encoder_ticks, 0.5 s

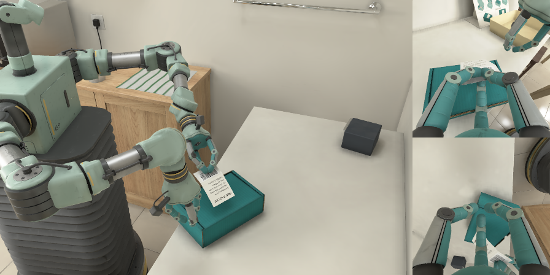R joints 102 48 -97 90 -117 100 68, 570 -298 141, 15 5 -99, -54 84 -4, 14, tips 0 -15 146, 13 8 147, -13 7 147. L joints 94 20 -105 96 -144 17 -2, 593 -132 168, 42 -82 -39, -61 -57 54, 0, tips 0 6 146, 6 -3 146, -8 -4 148. Torso joints 251. Base. Camera 721 -957 848, -12 82 -56, 99 13 -3
3204,2595,942,3070,716,3187,2822,14,0,-15,146,13,8,147,-13,7,147,3114,2279,851,3145,405,2242,2024,0,0,6,146,6,-3,146,-8,-4,148,251,0,0,2048

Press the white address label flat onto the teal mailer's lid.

3160,2378,953,2851,720,3161,2820,14,0,-15,146,13,8,147,-13,7,147,2993,2290,916,3135,353,2274,1950,0,0,0,143,-2,2,141,5,3,141,251,0,0,2048
